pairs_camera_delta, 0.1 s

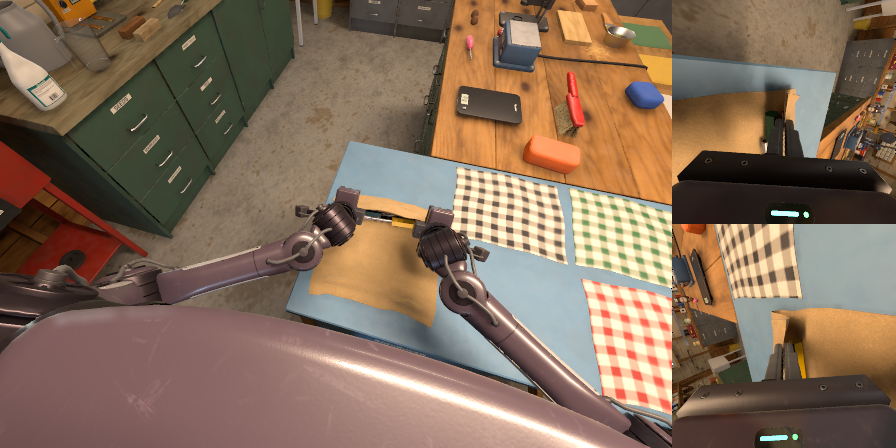R 234 -3 687, 21 -24 95, -19 94 28, 2. L 39 -49 716, 21 -25 95, 19 -94 -29, 2. Base. Camera 1518, 0 -52 -86

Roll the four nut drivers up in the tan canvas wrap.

R: position x=-2 y=+9 z=-3 rotation rx=+2.1 ry=+0.4 rz=-0.2 grip=-2 | L: position x=-3 y=+8 z=-3 rotation rx=+2.2 ry=+0.4 rz=-0.2 grip=-2 | base forward=+0 left=+0 turn_left=+0.0
